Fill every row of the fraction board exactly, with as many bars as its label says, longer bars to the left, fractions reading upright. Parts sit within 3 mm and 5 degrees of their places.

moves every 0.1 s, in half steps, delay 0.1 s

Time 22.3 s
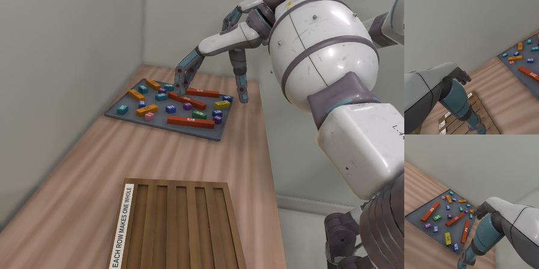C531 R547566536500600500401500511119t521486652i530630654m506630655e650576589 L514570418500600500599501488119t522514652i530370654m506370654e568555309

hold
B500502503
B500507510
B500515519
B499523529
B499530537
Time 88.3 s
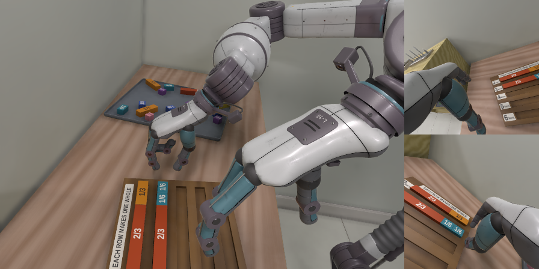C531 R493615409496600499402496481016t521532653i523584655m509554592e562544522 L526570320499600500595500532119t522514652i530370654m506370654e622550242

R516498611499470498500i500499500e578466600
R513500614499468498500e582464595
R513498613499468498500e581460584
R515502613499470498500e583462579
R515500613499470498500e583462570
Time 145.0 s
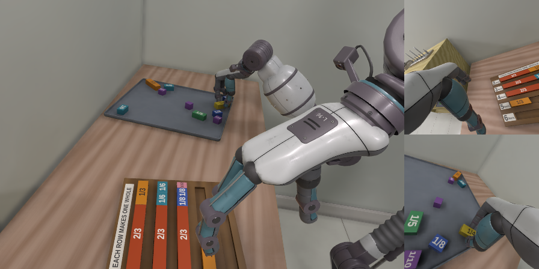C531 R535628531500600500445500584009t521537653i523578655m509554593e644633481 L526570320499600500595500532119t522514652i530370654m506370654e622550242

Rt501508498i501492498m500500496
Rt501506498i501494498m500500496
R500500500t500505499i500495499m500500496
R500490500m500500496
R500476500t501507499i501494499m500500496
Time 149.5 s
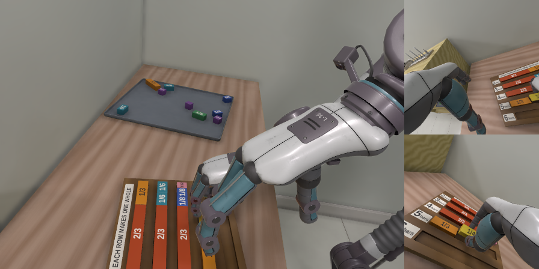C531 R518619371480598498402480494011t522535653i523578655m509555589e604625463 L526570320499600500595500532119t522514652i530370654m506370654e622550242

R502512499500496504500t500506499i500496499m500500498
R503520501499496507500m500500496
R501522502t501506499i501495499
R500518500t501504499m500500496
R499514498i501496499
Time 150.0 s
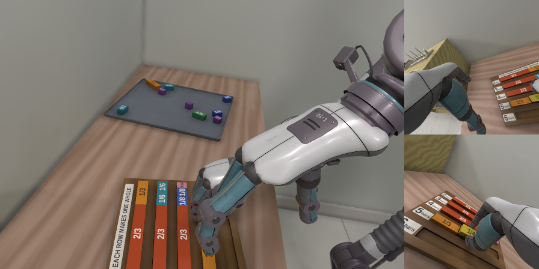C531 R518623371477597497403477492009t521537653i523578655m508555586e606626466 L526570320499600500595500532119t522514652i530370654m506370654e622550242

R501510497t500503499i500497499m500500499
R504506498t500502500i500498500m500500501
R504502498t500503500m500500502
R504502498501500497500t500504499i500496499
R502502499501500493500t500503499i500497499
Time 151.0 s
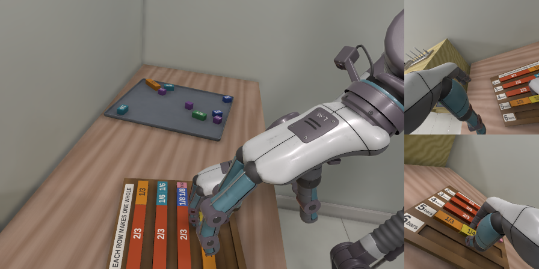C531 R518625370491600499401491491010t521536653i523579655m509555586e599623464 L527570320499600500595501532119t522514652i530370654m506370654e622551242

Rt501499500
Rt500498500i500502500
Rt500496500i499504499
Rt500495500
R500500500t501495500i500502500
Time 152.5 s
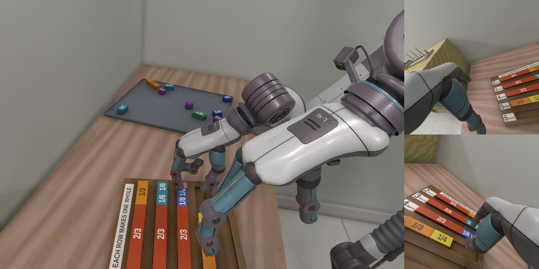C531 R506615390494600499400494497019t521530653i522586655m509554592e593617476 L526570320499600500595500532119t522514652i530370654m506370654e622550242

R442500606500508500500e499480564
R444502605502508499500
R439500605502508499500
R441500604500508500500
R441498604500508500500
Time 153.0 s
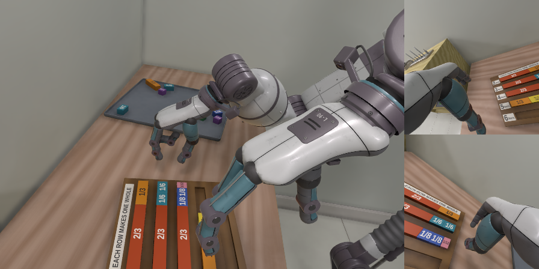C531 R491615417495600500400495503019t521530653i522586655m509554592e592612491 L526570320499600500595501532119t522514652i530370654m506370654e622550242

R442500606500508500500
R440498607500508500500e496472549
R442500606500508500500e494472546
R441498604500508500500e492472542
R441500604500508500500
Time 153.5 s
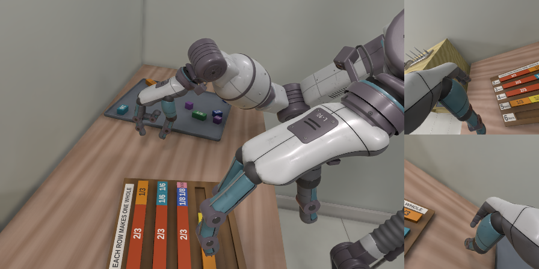C531 R476614443496600500401496510019t521530653i522586655m509554592e591606502 L526570320499600500595501532119t522514652i530370654m506370654e622550242

R441498604500508500500
R442500606500508500500
R441500604500508500500
R442500606501508497500
R441506604501508497500
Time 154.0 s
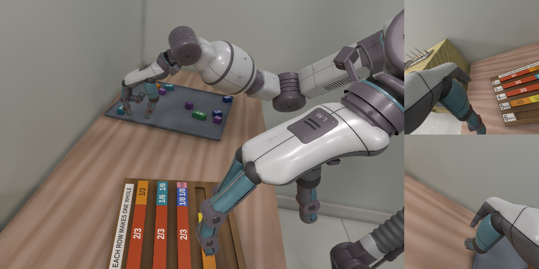C531 R461614469498600500401498517019t521530653i522586655m509554592e587599508 L526570320499600500595501532119t522514652i530370654m506370654e622550242

R441514604500508500500
R445524595500508500500
R452528587500506500500
R464528566500504500500
R473524548501504502500
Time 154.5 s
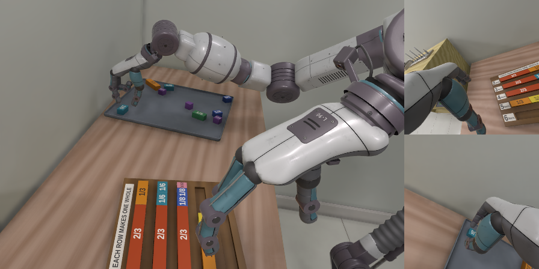C531 R447619493500600499403500523019t521530653i522586655m509554592e582592510 L526570320499600500595501532119t522514652i530370654m506370654e622550242

R485516523
R494508510
hold
hold
R501500497
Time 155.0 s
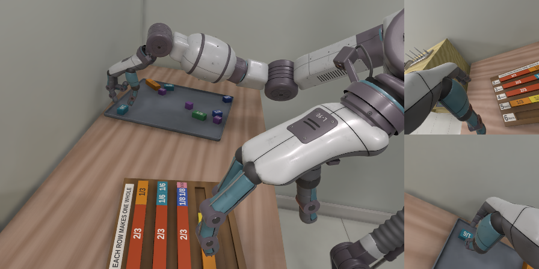C531 R445622498500600500403500524019t521530653i522586655m509554592e581592510 L526570320499600500595500532119t522514652i530370654m506370654e622550242

hold
hold
R501500497
hold
hold
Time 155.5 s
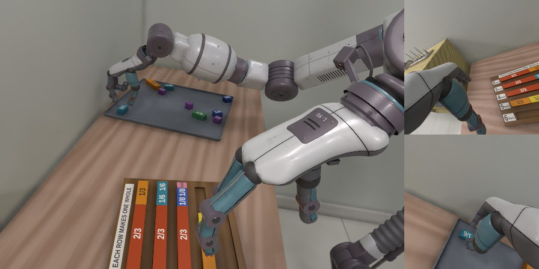C531 R445622498499600500403499524019t521530653i522586655m509554592e581592510 L526570320499600500595500532119t522514652i530370654m506370654e622550242

hold
R500512500
R500522500
R500528500
R498522501t501501500i501496499e501500502
R500518500t501505500i501493499
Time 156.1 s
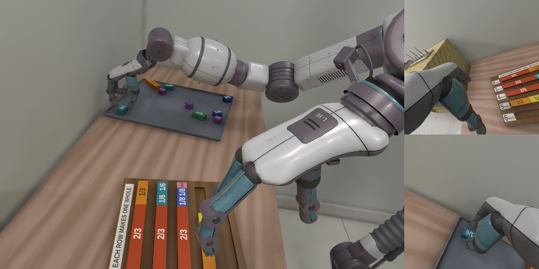C531 R445626497499600500403500524019t521530653i523585655m509554592e582593509 L526570320499600500595500532119t522514652i530370654m506370654e622550242

R501512502i501494500
R502508499t500504500
R500504500t500503500
Rt500505499i501495499
Rt501512497i502488496m500500497
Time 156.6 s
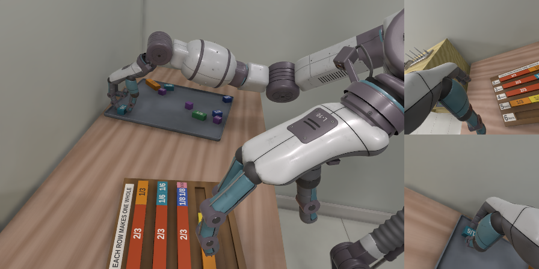C531 R445628498499600500403499524010t522536653i524579655m509554592e583593510 L526570320499600500595500532119t522514652i530370654m506370654e622550242

Rt501514496i502485495m500499496
Rt501512497i501488497m500500496
Rm500500496
Rm500500496
Rt501510498i501490497m500500496
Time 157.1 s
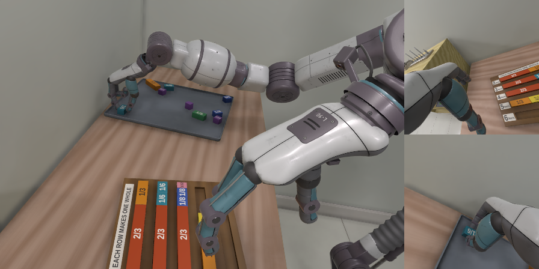C531 R445628498499600500403499524008t521537653i524577655m509554586e583593510 L526570320499600500595500532119t522514652i530370654m506370654e622550242

R499498503t501507498i501493498m500500496
Rt501505499i501495499m500500496
Rt501504499i501496499m500500497
Rt501503499i501497499m500501498
Ri500498499m500501500
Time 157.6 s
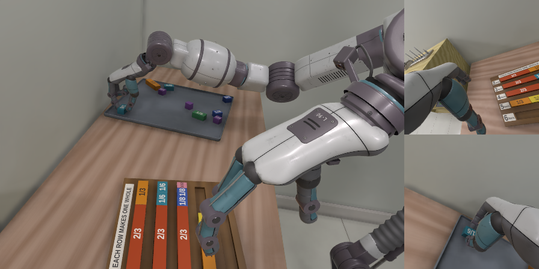C531 R445628498499600500403499524009t522536653i524578655m509554581e583593510 L526570320499600500595500532119t522514652i530370654m506370654e622550242

Rt500502499m500501502
R500494500t500506499i500495499
R500480500t501509498i501490497m500501500
R504462494500494500500t501513497i502487496m500500498
R511448483500486500500t501511498i502488497m500500497
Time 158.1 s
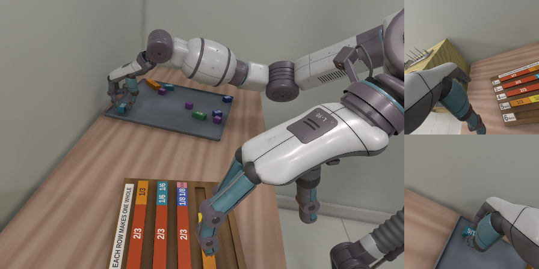C531 R445624498499600500403499523009t522537652i524577654m509555581e582592510 L526570320499600500595500532119t522514652i530370654m506370654e622550242

R522448469501472497500m500500498
R530452453499460498500i501490497
R536468439499448498500t501508498i501492498m500501499
R544484428499438498500t501506499i501494499
R548496422499432498500t501504499i501496499
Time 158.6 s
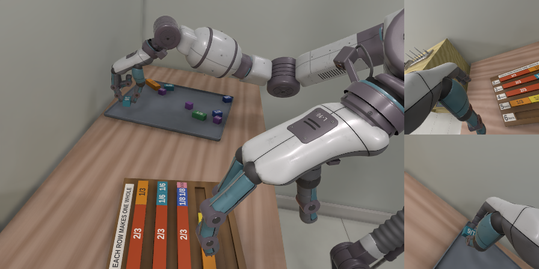C531 R453615485500600501401500487009t521537653i523578655m509556579e585591516 L526570320499600500595500532119t522514652i530370654m506370654e622550242

R551498420499430498500t501502499i500497499m500499502
R550500418498428496500t501501499i500498499m500499504
R550502418498428496500i500499500m500499505
R550502418498430496500t500504499i500497499m500499504
R550500418500430496500t500507499i501493498m500500501
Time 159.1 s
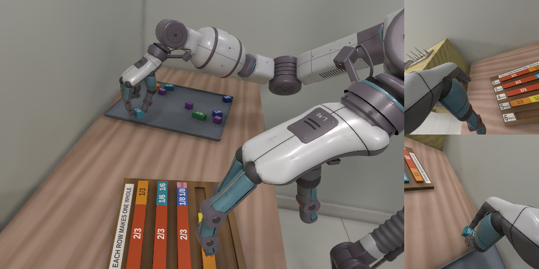C531 R465615465500600502426502433010t522536653i523578655m509555584e585590517 L526570320499600500595500532119t522514652i530370654m506370654e622550242

R549500416501430497500t501510498i502490497m500500498
R549498416501428497500t501511498i502490498m500500497
R551502415503428496500t501510498m500500497
R549500416503430496500t501509498m500501497
R550502418503430496500t501507499i501492498
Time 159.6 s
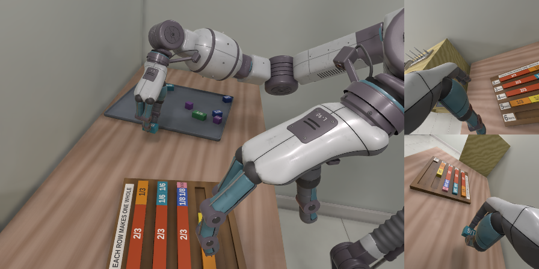C531 R478615445499600505477505403009t522537653i524577655m509555580e579588511 L526570320499600500595500532119t522514652i530370654m506370654e622550242

R550500418503430496500t500504499i500495498
R551500415504430498500t501503499i500497499
R551500415505430497500t501502499i500498499m500499502
R551500415506428499500i500499500m500499504
R551498415504428500500t500503499i500497499m500499504e456478453
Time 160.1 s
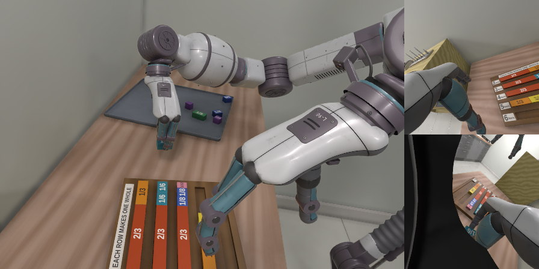C531 R491615425496600508536509407010t522536653i524578655m509555581e570587500 L526570320499600500595500532119t522514652i530370654m506370654e622550242

R551498415504430500500t500506499i500494499m500500502e451456471
R552500417505430502500t500507499i501492498m500501498e449444474
R551500420504430503500t500508499i501492498e446438474
R552500417504430503500t501506499i501493498m500501497e446432469
R551500420504430503500t501505499i501495499e444428466
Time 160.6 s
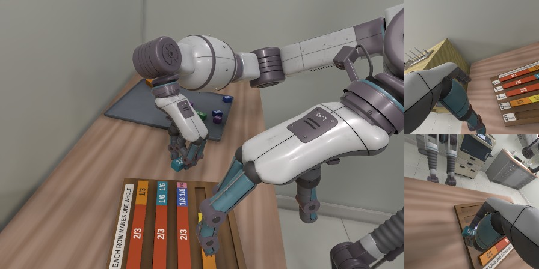C531 R504615405488599507582514444009t522537653i523577655m509556581e558574493 L526570320500600500595500532119t522514652i530370654m506370654e622550242

R552498417503430505500t501503499i501497499e448432455
R550506423503434505500t500502499i500498499m500499502e457448450
R545514430500442504500t500501500i500499500m500499504e463454449
R537522445499452503500t500503499i500497499m500499505e474468457
R526524460499464503500t501506499i501494499m500500502e485484465
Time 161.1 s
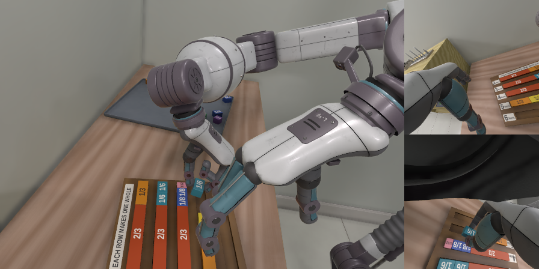C531 R515617387481598501598519494010t522536653i523578655m509555583e547561481 L526570320499600500595500532119t522514652i530370654m506370654e622550242

R517518476499478503500m500500499
R508510489500490500500m500501497
Rt500505499m500501497
Rt500504499i500496499m500500499
Rt500503499i500497499m500499501
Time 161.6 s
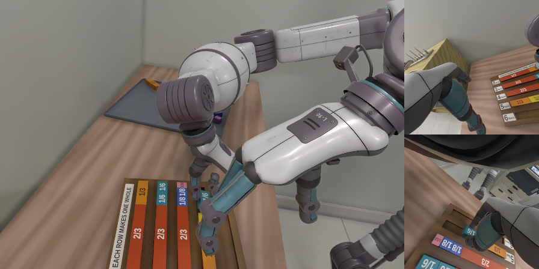C531 R517620383480598499598520504010t522537653i524578655m509556581e547561478 L526570320499600500595500532119t522514652i530370654m506370654e622550242

R498502501t500501500i500498500m500499503
R499508503497500499500i500499500m500499504
R500516504497498499500i500498500m500500504
R502520504m499500504
R501520502i500498499
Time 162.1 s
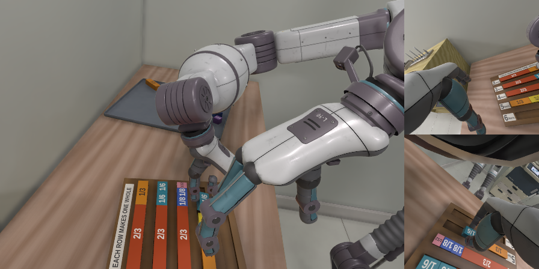C531 R517622384481598498598519505010t522536653i523578655m509554587e547562479 L526570320499600500595500532119t522514652i530370654m506370654e622550242

R500516500i500499499m500500503
R499512498t500501500
R503506496m500500502
R504502495t500503499i500497499
R504500495499500498500t500504499i500496499m500500499
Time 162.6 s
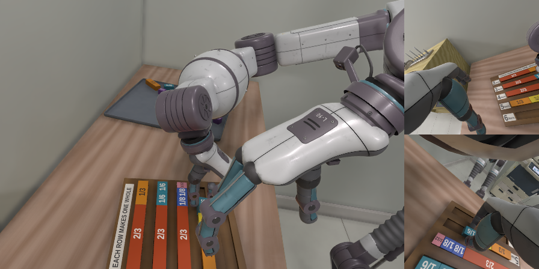C531 R518625383481598498598519505010t522536653i523578655m509554590e548563478 L526570320499600500595500532119t522514652i530370654m506370654e622550242

R501502497500500496500t500504499m500500497
R496504500500500487500t501506499i501494499m500500496
R491506500501500479500t501505499i501495499m500500498
R490506498502500477500t500502500i500499500m500500501e489488470
R492504497503500479500t500499500i500501500m500500503e484474472
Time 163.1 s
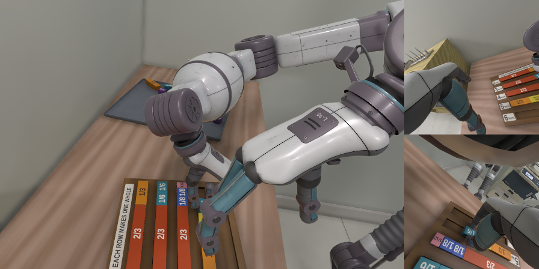C531 R517626383493600498600507505009t522536653i524578655m509554587e547564474 L526570320499600500595500532119t522514652i530370654m506370654e622550242

R494500496
Rt500499500i500501500m500500501
Rt500499500i500501500
R501498502500500500500t500497500i499503500
Rt500498500
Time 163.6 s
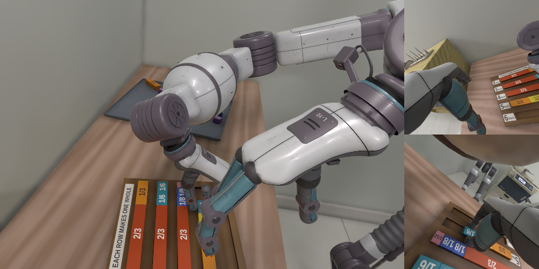C531 R517626383498600499600502505013t521534653i523580655m509554589e545561472 L526570320499600500595500532119t522514652i530370654m506370654e622550242

hold
Ri500501500m500500502
R500498500i500501500
R500492500m500500502e496488500
R500480500i500501500m500500502e491476505
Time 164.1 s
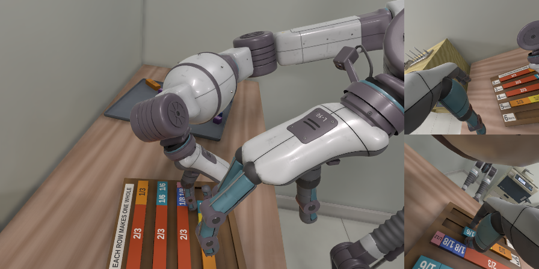C531 R517626383499600499600502505015t521533653i523583655m509554591e545560472 L526570320499600500595500532119t522514652i530370654m506370654e622550242

R496464506500504500500e487460514
R494452514500514500500e491460527
R488450529500526500500t500497500i499503500e500468545
R485466541500538500500e511486562
R481484555499550498500e520500579
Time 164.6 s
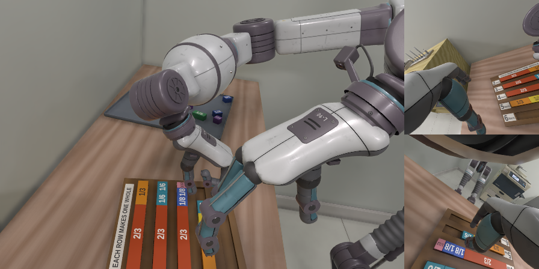C531 R515616387498600499599502489018t521531653i522585655m509554592e544553480 L526570320499600500595500532119t522514652i530370654m506370654e622550242

R480496562499560498500e529504593
R479498569497566499500e538504602
R480500571498568501500e546502604
R483500572498568501500e550502602
R484500571500568500500e554500601
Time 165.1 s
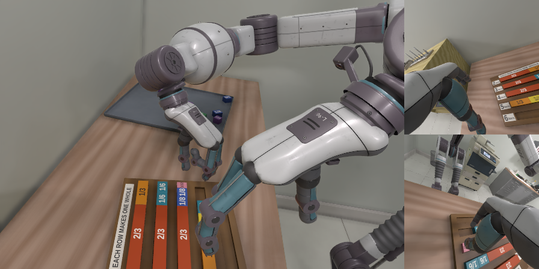C531 R510615404498600500579502438020t521530653i522586655m509554592e554553504 L526570320499600500595501532119t522514652i530370654m506370654e622550242

R486500570500568500500e557496599
R488500569498568501500e563492596
R491500570498566501500e566488594
R493500571498566501500e569486591
R496502572498566501500e571482587
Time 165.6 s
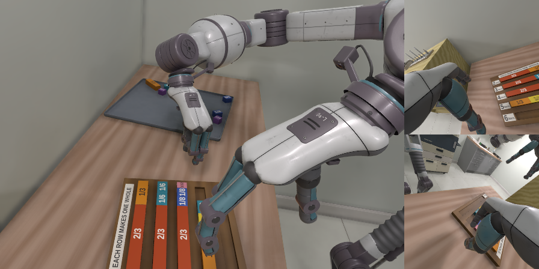C531 R507615421498600502531502405020t521530653i522586655m509554592e568551527 L526570320499600500595500532119t522514652i530370654m506370654e622551242

R496500572498568501500e573478582
R500500570498568501500e575474576
R501500569498566501500e574472570
R502500571498566501500e571470565
R505504572500568500500e571470560
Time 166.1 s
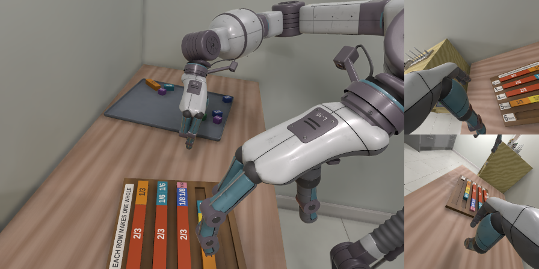C531 R507615439499600502474502403020t521530653i522586655m509554592e586544546 L526570320499600500595500532119t522514652i530370654m506370654e622550242

R507502571500568500500
R509496570499566503500
R511500571499566503500
R513500570500568500500
R513500570500568500500
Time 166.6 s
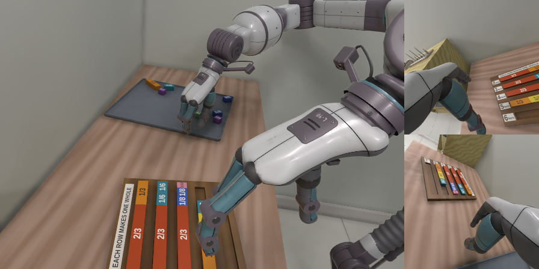C531 R509615456500600501425501434020t521530653i522586655m509554592e602538557 L527570320499600500595500532119t522514652i530370654m506370654e622550242

R516502571500568500500
R518502570501568502500
R520500570501568502500
R522500570500568500500
R523500571500568500500
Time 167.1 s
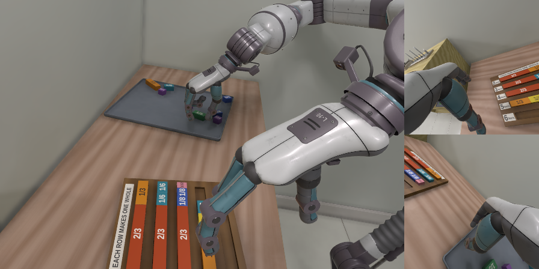C531 R514615474500600500401501486020t521530653i522586655m509554592e614533563 L526570320499600500595500532119t522514652i530370654m506370654e622550242

R525500570500568500500
R527502571502568499500
R531502570502568499500
R532502571502568499500
R536506571502568499500
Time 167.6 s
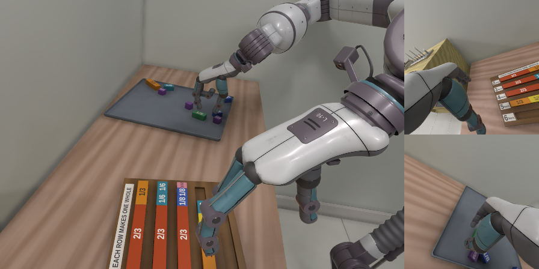C531 R520615491500600499410500543020t521530653i522586655m509554592e619530565 L526570320499600500595500532119t522514652i530370654m506370654e622550242

R536514571501568497500
R537522569501566497500e497496499
R534528561501560497500
R530528550502548499500
R523530536501536497500
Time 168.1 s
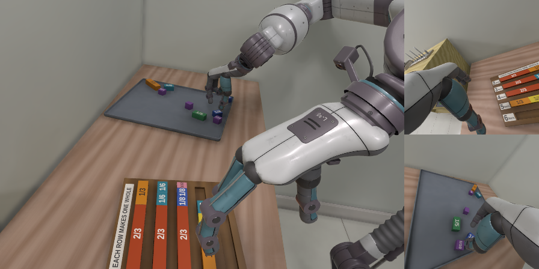C531 R528620507499600498443501582020t521530653i522586655m509554592e621529566 L526570320499600500595500532119t522514652i530370654m506370654e622550242

R516520523501522497500
R507510510
hold
R499502498502500499500
hold
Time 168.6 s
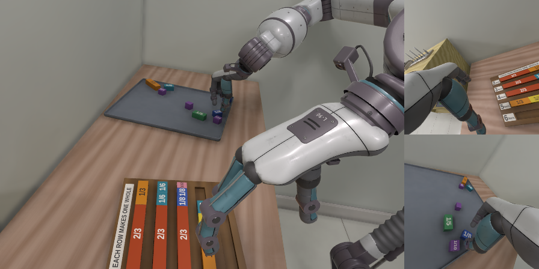C531 R531622510500600499451501587020t521530653i522586655m509554592e620530565 L526570320499600500595500532119t522514652i530370654m506370654e622550242

hold
R501510502
R501522502502502499500
R501528502
R500524500t500503500i500498500
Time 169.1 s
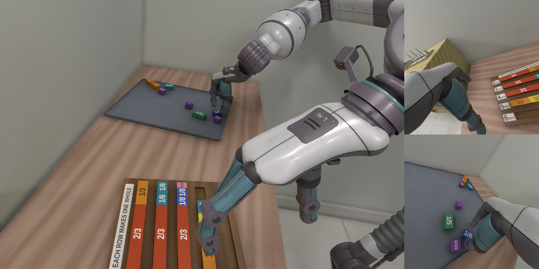C531 R531626510500600500452500588020t521530653i522586655m509554592e619532565 L527570320499600500595500532119t522514652i530370654m506370654e622550242

R500518500t500506500i501494500
R499512498t500506500
R500506500t500501500i500498500
R500504500t501508498i501492498m500500499
Rt500501500i500498500m500500501
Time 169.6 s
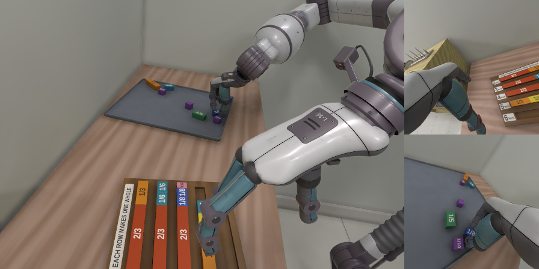C531 R531628510500600500452500588010t522536653i523580655m509554592e618533564 L526570320499600500595500532119t522514652i530370654m506370654e622550242

Rt500503499i500497499m499500500
Rt500508498i501491498m500500497
Rt501514496i502485496
Ri502487496m500500496
R500492500i502488497m500500496
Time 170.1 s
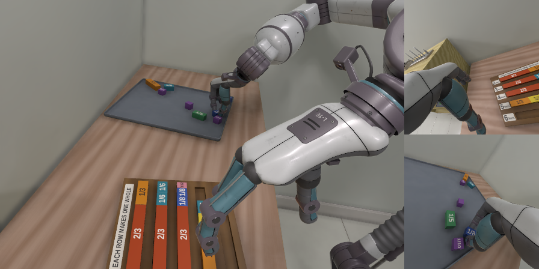C531 R531629510500600500452500588008t521538653i523577654m509554589e618533564 L526570320499600500595500532119t522514652i530370654m506370654e622550242

R500480500t501510497i501490497m500500496
R496462493500498500500t501509498i501491498m500500496
R490450476500494500500i501492498m500500496
R481446454500486500500t501508499m500500496
R472454431500480500500t501507499i501493498m500500496
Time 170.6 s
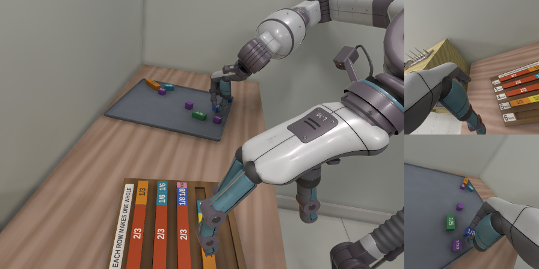C531 R529619506500600500448500586008t521538653i523578655m509554582e618532564 L527570320499600500595501532119t522514652i530370654m506370654e622550242

R464468413500476500500t501505499i501495499
R460484395500472500500t501504499i500496499m500501498
R461498388500468500500t501503499i500498499m500501501e428544460
R463500384501468502500t501502499m500500503e426540457
R466500385502468504500t501501500i500499500m500499505
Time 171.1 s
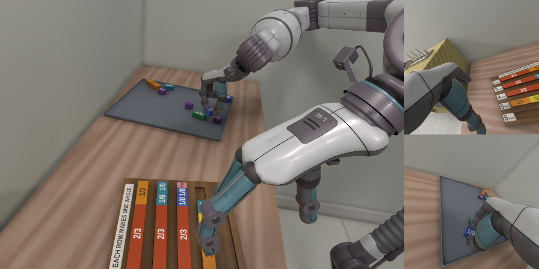C531 R519615481500600501429499571010t522537653i523579654m509555581e602542556 L526570320499600500595500532119t522514652i530370654m506370654e622551242

R472500384502468504500t501504499i501496499
R477502384502468504500t501508498i501492498m500500501
R479500385503468505500t500509498i501491498m500501497
R484500385503466505500i501491498e441532447
R488500385501466506500m500500497e443528446
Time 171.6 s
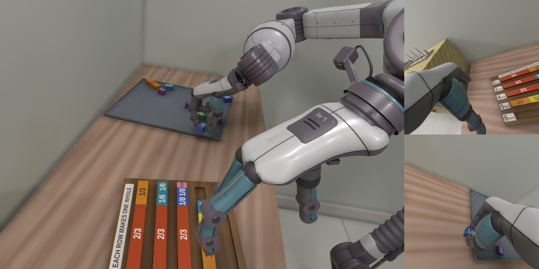C531 R514615452496600503412495548009t521538653i523578655m509555582e586552543 L526570320499600500595500532119t522514652i530370654m506370654e622550242

R493500385501468506500t501508498i501492498m500501497e445526445
R497502385501468506500t501506499i501494499e449530443
R500500386502468508500t501505499i501495499e452526441
R503502386502468508500t501504499i501496499e454528440
R506500385501468511500t501503499i500497499m500499502e457526439
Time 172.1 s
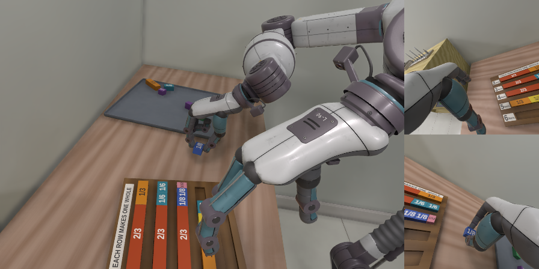C531 R513615423489599503403489522010t522537653i524578655m509556579e573559528 L526570320499600500595500532119t522514652i530370654m506370654e622550242

R511500385501468511500t501502499i500498499m500499504e458524440
R514504392498470510500m500499505e466522443
R517516401499472507500t500504499i500496499e474526448
R514522421499478507500t500507499i501493498m500500501e481524458
R513524442499482507500t501511498i502489497m500500498
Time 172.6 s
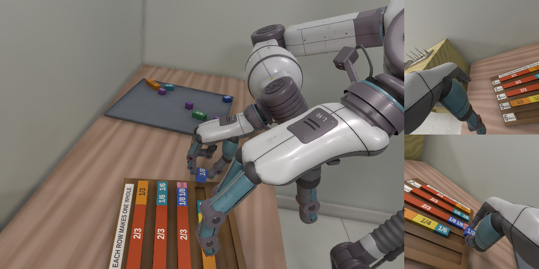C531 R516617397481598500402481497009t522537653i523578654m509555584e565565514 L526570320499600500595500532119t522514652i530370654m506370654e622550242

R510520466498490505500t501512497i502488497m500500497
R503510485t501511497m500500497
Rt501509498i501490498m500501497
Rt501508498i501492498
Rt501506499i501493498
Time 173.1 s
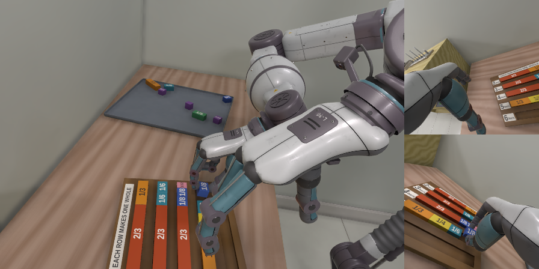C531 R517620393479598499402479493009t522538653i523578655m509556579e564568511 L526570320499600500595500532119t522514652i530370654m506370654e622550242

R500500500t500503499i500496499
R502508499498498501500t500502499i500497499m500500502
R502516499499498503500t500502500i500498500m500499503
R501520502m500499504
R500518500t501505499i501496499
